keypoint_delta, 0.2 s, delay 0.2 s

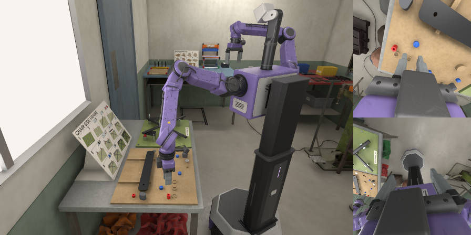R 388 238 1455, 0 100 0, 88 0 47, 94. L -36 635 731, 0 100 0, -23 0 97, 28. Base. Camera 702, 0 41 91, 100 -1 0

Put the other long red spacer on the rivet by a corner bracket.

R500500500 L509510446501500499496499498 B500500500
